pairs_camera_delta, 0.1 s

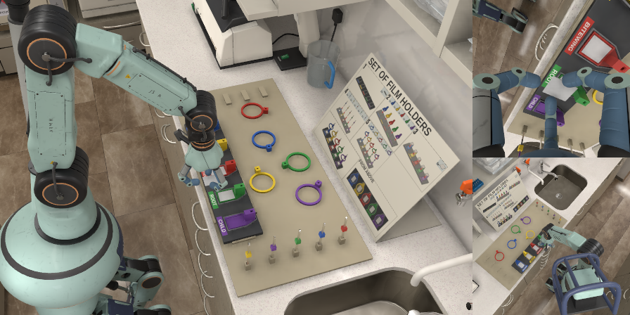R -79 64 1310, 1 66 75, 95 -23 20, 33, tips 0 -24 132, 22 12 132, -22 12 132. Base. Camera 1086, -1 -68 -74

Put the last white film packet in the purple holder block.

position x=+36 y=+47 z=-28 rotation rx=-0.8 ry=+0.1 rz=-0.1 grip=-1 thumb thumb_x=+0 thumb_y=+0 thumb_z=+0 index index_x=-1 index_y=-1 index_z=-1 middle middle_x=+1 middle_y=+0 middle_z=-1 | base forward=+0 left=+0 turn_left=+0.0
